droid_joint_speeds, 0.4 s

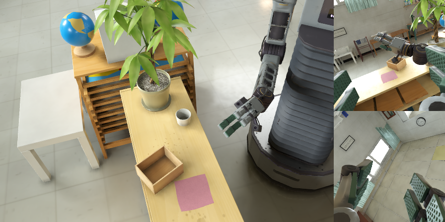R joints 1 0 -10 105 -108 -17 -19, 680 -211 344, 93 -12 35, -23 55 80, 65. L joints -16 26 2 142 -101 51 -41, 441 95 377, 52 -85 -12, -85 -52 0, 112. Torso joints 257. Camera 1299 -29 1136, -54 -38 -75, -50 86 -7

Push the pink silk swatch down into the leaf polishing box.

[0.07, 0.07, -0.10, -0.14, 0.37, -0.24, -0.11, 0.47, 0.01, 0.00, 0.00, 0.00, 0.00, 0.00, 0.01, 0.00, -0.002]
